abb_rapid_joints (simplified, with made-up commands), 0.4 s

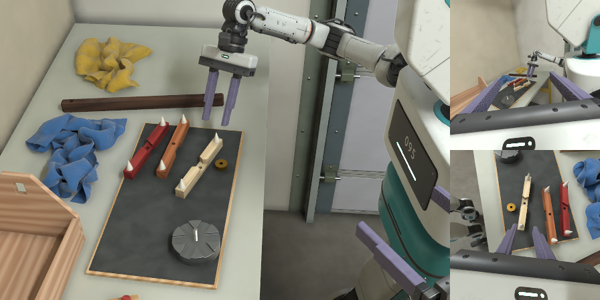R joints 37 68 -13 101 -85 94 -36, 466 -355 90, 26 42 -87, 86 -51 0, 40. L joints 28 38 55 141 -49 92 8, 244 205 346, 39 -92 -7, -92 -39 1, 128. Torso joints 344. Base. Camera 540 700 940, -7 -74 -67, -100 9 0
T_ROB_R: MoveAbsJ [36.8,67.8,-13.5,101.3,-85.1,94.1,-36.2], v10, fine, tool0;
T_ROB_R: g_MoveTo 40.0;
T_ROB_L: MoveAbsJ [27.5,38.4,55.3,140.9,-49.0,92.5,8.1], v10, fine, tool0;
T_ROB_L: g_MoveTo 128.0;
Set_torso [344.0];
Set_base [0.0,0.0,0.0];

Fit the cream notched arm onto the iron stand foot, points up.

T_ROB_R: MoveAbsJ [40.1,62.1,-18.6,103.7,-90.2,92.9,-31.0], v150, fine, tool0;
Set_base [-0.1,-0.1,0.0];
